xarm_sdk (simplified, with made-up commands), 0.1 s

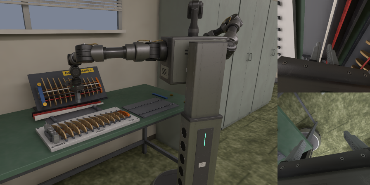R 493 -386 1029, 0 0 -100, 13 -99 0, 110. L 309 706 907, -1 0 -100, 91 41 -1, 19. Base. Camera -1100 656 1383, 92 -25 -29, -26 -96 0
right.set_servo_cartesian([492.7, -385.8, 1029.0, 179.9, 0.0, 7.5])
right.set_gripper_position(850)
left.set_servo_cartesian([308.6, 706.3, 907.5, -179.5, -0.1, 114.2])
left.set_gripper_position(146)
base.move(0.0, 0.0, 0.0)

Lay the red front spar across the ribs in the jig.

right.set_servo_cartesian([492.8, -386.1, 1028.8, 179.9, 0.0, 7.5])
left.set_servo_cartesian([283.8, 737.1, 904.7, -179.7, -0.3, 114.3])
